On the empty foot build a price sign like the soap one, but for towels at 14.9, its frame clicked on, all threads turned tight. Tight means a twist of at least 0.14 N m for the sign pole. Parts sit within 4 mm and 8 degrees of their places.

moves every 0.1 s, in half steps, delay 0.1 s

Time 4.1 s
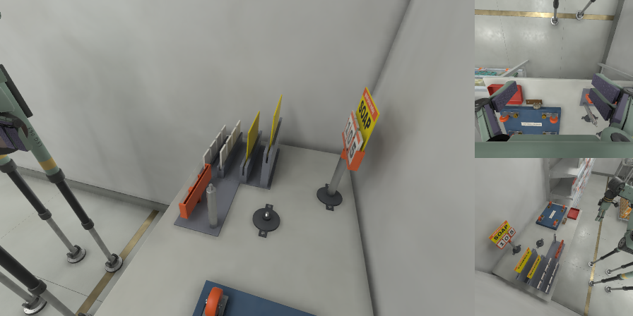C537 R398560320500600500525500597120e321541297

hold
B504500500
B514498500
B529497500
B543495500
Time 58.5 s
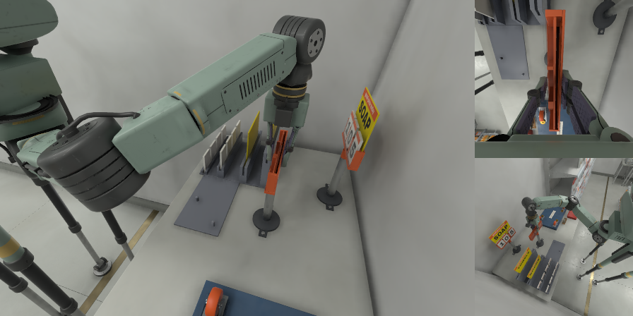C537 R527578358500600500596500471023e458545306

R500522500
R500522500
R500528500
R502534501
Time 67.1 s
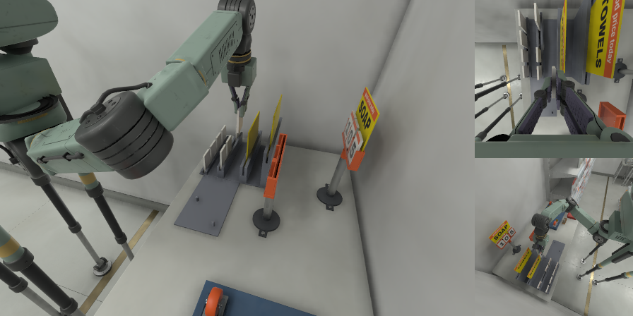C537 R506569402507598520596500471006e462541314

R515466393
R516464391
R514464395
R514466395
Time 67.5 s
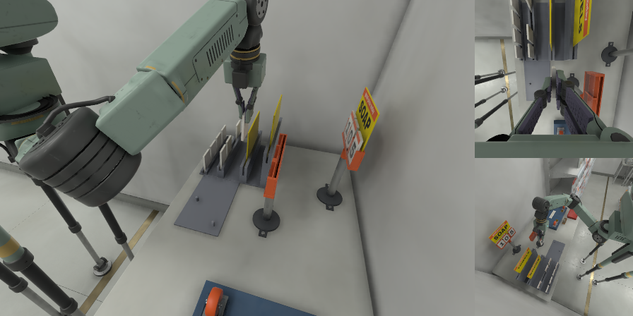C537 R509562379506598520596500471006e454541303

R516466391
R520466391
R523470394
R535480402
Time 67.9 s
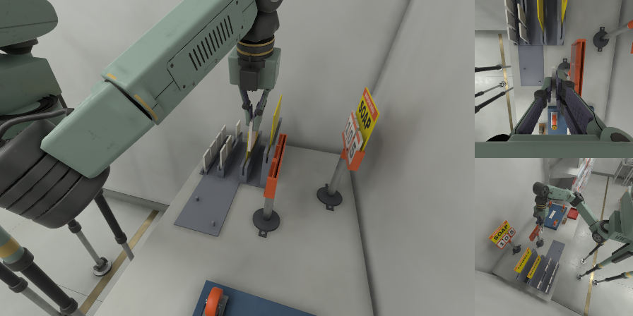C537 R513554355506598521596500471006e448541297

R544490414
R541500436
R531508460
R517510482
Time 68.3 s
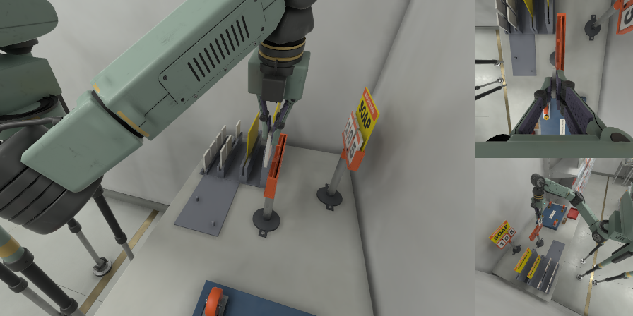C537 R520554343506598520596500471006e448542296

R508510494
R502506501
hold
hold
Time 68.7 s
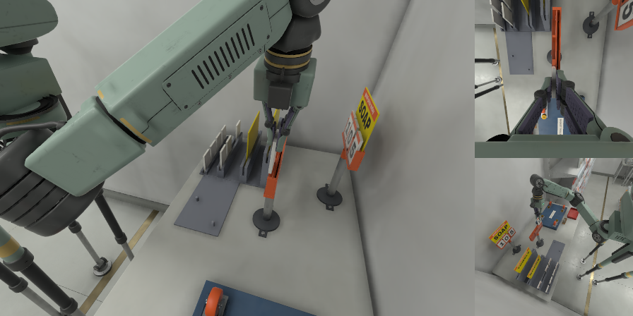C537 R521555342506598520596500471006e448542296

hold
R501504503
R501508503
R501512503
R500512500e493498496
R500510500e489490496
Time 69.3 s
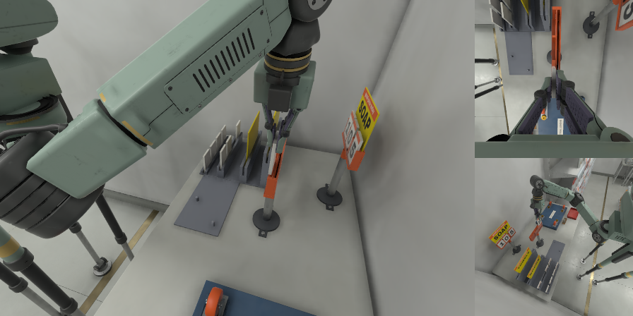C537 R521558343506598520596500471006e447543296

R500510500e487488496
R500506500
hold
hold
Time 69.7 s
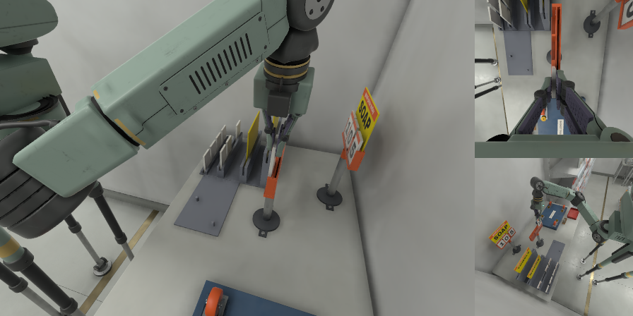C537 R521559343506598520596500471006e446541295

R500510500
R500524500
R500538500
R500544500
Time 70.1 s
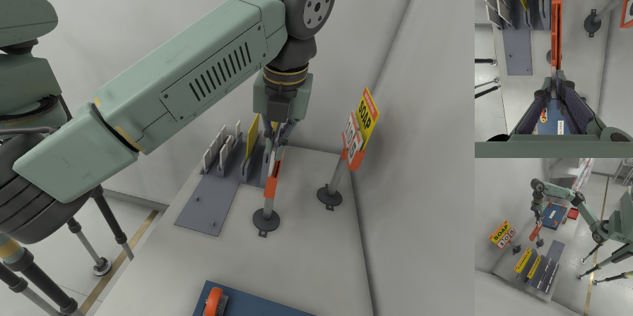C537 R521563343506598520596500471006e445544294

R500540500
R500530500500500500516
R500516500
hold
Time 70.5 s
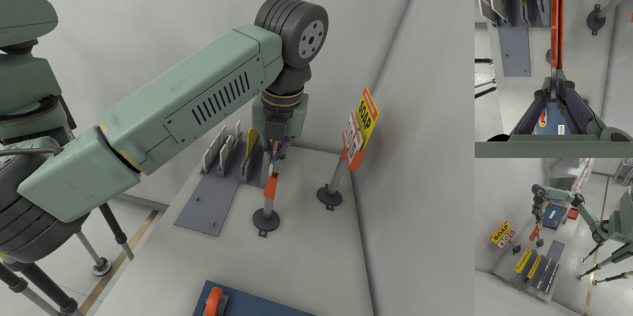C537 R521570343506598520596500471014e445547292

R500500500
hold
hold
hold
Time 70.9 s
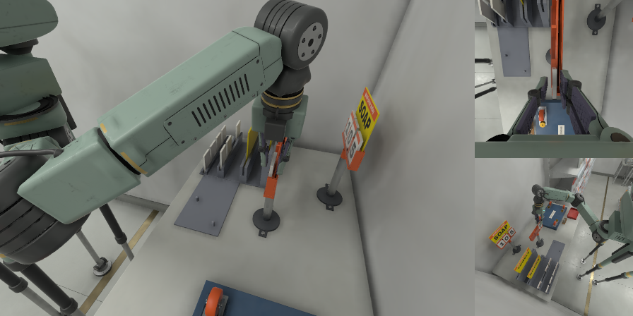C537 R521570343506598520596500471022e445547292

hold
hold
hold
hold
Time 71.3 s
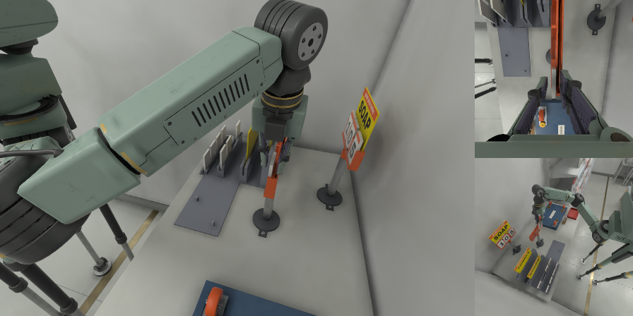C537 R521570343506598520596500471022e445547292

R500486500
R500472500
R496454505
R490446511500500500508
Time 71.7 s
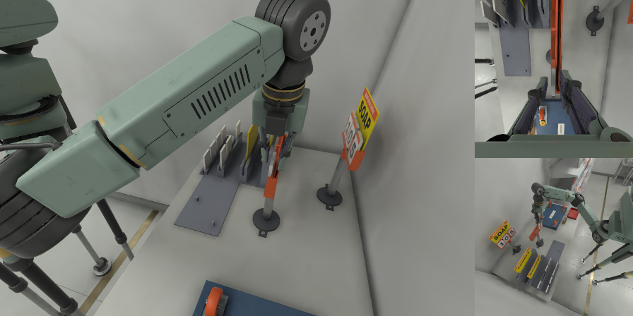C537 R521564343506598520596500471022e445544293

R477458524
R463478542
R445498562
R434506577
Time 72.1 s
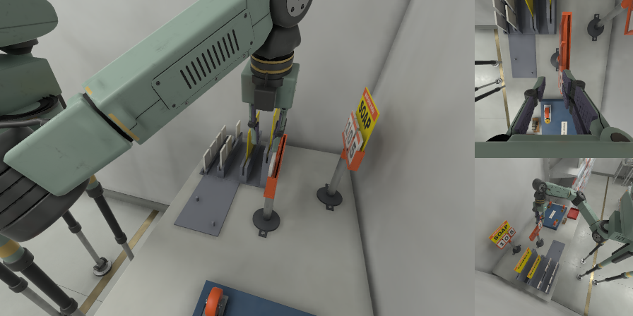C537 R514559351507598520596499471030e444541294

R432512589
R438518595
R451526602
R461534603
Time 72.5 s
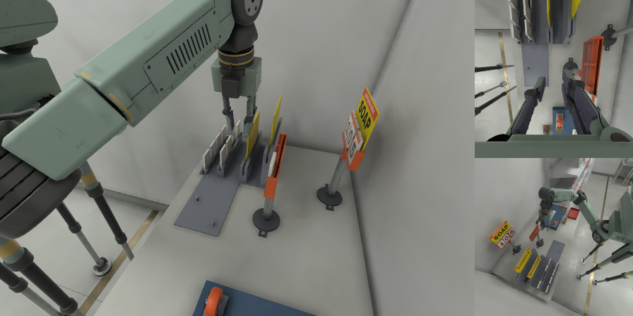C537 R501562370507598519596499471030e444539295

R475540606
R485544607
R494546606e562524553
R494546606e567530558
